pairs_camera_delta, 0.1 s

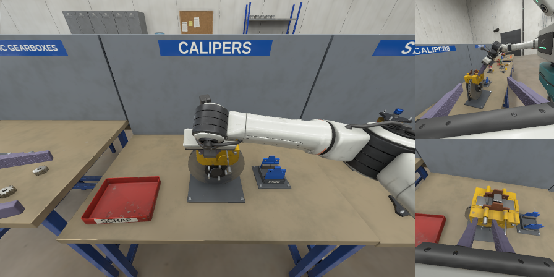R 7 41 527, 1 26 97, 100 1 -1, 39. L -347 78 296, 91 -14 40, 41 52 -75, 128. Base. Camera 1366, 0 -82 -57

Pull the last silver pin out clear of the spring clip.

R: position x=+0 y=+5 z=+6 rotation rx=+0.2 ry=-0.1 rz=+0.1 | L: position x=+0 y=+0 z=+0 rotation rx=+0.1 ry=-0.1 rz=-0.1 | base forward=+0 left=+0 turn_left=+0.0
